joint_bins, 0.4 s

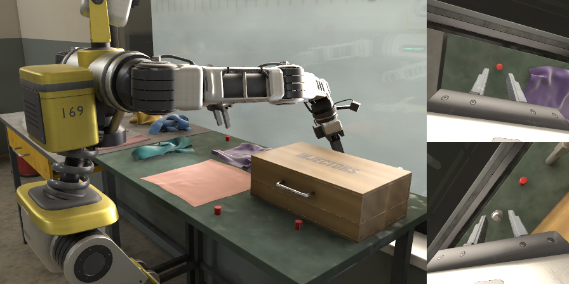R joints 87 16 -104 43 -103 71 -107, 661 -225 825, 29 -24 -93, -65 -76 0, 46. L joints 81 35 -85 57 77 -69 23, 640 290 832, 31 1 -95, 0 -100 -1, 40. Torso joints 338. Base. Camera -343 -896 1207, 59 76 -28, 78 -62 -1

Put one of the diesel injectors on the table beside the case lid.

122 122 128 113 129 123 120 106 128 128 128 128 128 128 128 92 128 128 128 128
